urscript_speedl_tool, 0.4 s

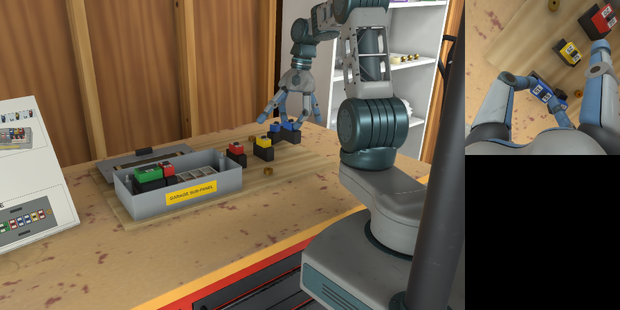R 171 372 1134, -15 99 -8, -52 0 86, 34, tips 0 -27 156, 113 0 147, 0 26 157, -113 0 147. Base. Camera 476, -1 39 92, 100 1 0

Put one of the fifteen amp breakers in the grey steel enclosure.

speedl(in_tool([0.024, 0.001, -0.138, 0.00, 0.00, 0.00]), a=5)
rq_move(224)
set_thumb([0.000, 0.000, 0.000])
set_index([-0.014, 0.000, 0.010])
set_middle([0.000, 0.000, 0.000])
set_ring([0.021, 0.000, 0.011])
set_base([0.000, 0.000, 0.000])
